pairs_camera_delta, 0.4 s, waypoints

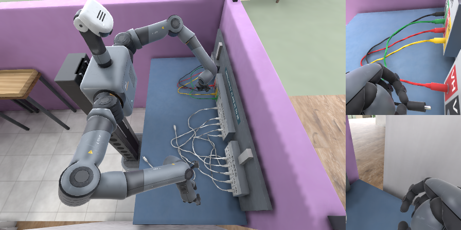R 113 372 756, 44 38 81, 10 88 -47, 6, tips 17 31 108, 25 62 109, 6 44 75, -13 40 66. L 244 -189 1182, 46 53 71, 54 47 -70, 0, tips 15 -36 108, 24 -51 110, 6 -44 69, -13 -41 61. Base. Camera 984, -4 -53 -85

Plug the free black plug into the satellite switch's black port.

R: position x=+0 y=+0 z=+0 grip=-1 thumb thumb_x=+0 thumb_y=+0 thumb_z=+0 index index_x=+0 index_y=+0 index_z=+0 middle middle_x=+0 middle_y=-1 middle_z=-1 ring ring_x=+0 ring_y=+0 ring_z=+0 | L: position x=+22 y=+5 z=+8 rotation rx=-1.0 ry=-1.1 rz=+5.2 grip=+1 thumb thumb_x=+3 thumb_y=-5 thumb_z=-2 index index_x=+0 index_y=+5 index_z=-3 middle middle_x=+0 middle_y=+0 middle_z=+0 ring ring_x=+0 ring_y=+0 ring_z=+0 | base forward=+0 left=+0 turn_left=+0.0
